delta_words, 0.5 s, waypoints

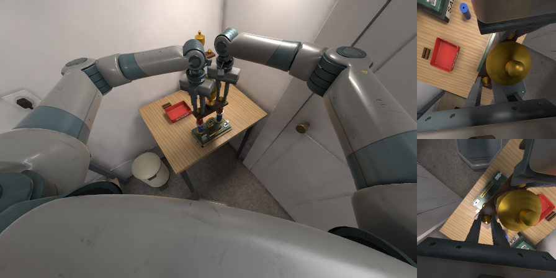R 65 508 538, 0 100 0, -92 0 38, 26. L -46 509 461, 0 100 0, 92 0 -38, 26. Base. Camera 728, 0 86 51, 100 0 0

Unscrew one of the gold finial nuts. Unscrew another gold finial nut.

R left 1 away 1 cw 9 open 15 L near 1 cw 9 open 15 B500500500
